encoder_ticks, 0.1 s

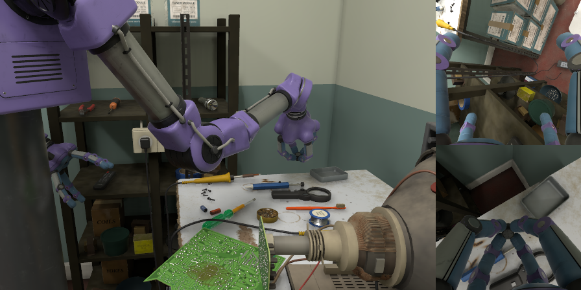R joints 30 5 74 41 -89 143, 780 -263 853, 49 16 -86, -38 -85 -38, 18, tips 0 -19 179, 17 0 178, 0 19 178, -19 0 179. L joints -46 51 113 108 -36 0, 332 280 744, 43 -64 -64, -90 -36 -25, 195, tips 0 110 179, 110 0 179, 0 -110 179, -110 0 179. Camera -247 -779 1233, 73 62 -30, 65 -76 0
2392,2108,2894,2518,1030,3679,18,0,-19,179,17,0,178,0,19,178,-19,0,179,1529,2630,3335,3278,1640,2045,195,0,110,179,110,0,179,0,-110,179,-110,0,179

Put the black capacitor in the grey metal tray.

2470,2092,2743,2410,1145,3777,3,0,-12,175,8,0,173,-1,7,172,-7,0,173,1529,2631,3335,3280,1640,2043,195,0,110,179,110,0,179,0,-110,179,-110,0,179
